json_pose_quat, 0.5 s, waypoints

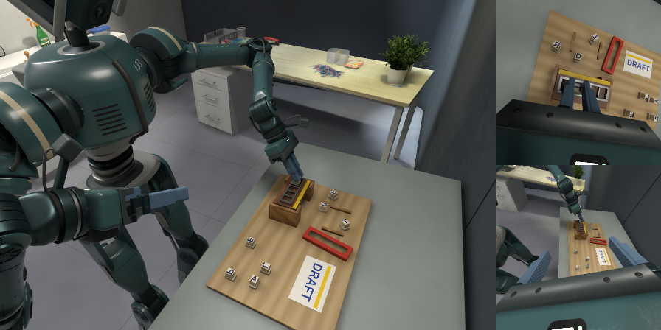R 383 -205 343, 18 88 -44, 93 -1 37, 110. L 493 196 116, 55 -10 -83, 1 -99 12, 15. Base. Camera 691 -448 675, -38 69 -61, 89 46 -4
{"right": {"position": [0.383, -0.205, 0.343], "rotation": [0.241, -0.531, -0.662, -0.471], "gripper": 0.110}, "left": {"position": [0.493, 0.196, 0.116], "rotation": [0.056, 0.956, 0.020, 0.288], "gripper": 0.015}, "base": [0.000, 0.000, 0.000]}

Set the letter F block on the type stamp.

{"right": {"position": [0.382, -0.206, 0.343], "rotation": [0.241, -0.531, -0.661, -0.472]}, "left": {"position": [0.494, 0.195, 0.112], "rotation": [0.035, 0.951, 0.012, 0.306], "gripper": 0.000}}
